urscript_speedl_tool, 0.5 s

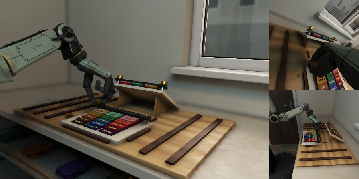R -132 206 815, 0 100 1, 96 0 28, 17, tips 19 38 148, 30 74 149, 8 74 149, -13 52 68. Camera 277, 0 20 98, 100 -3 0

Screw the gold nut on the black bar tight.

speedl(in_tool([0.000, -0.001, 0.000, -0.01, -0.01, 1.35]), a=5)
rq_move(214)
set_thumb([-0.005, -0.031, 0.009])
set_index([0.002, 0.012, 0.003])
set_middle([0.001, 0.017, 0.006])
set_ring([0.000, 0.000, 0.000])
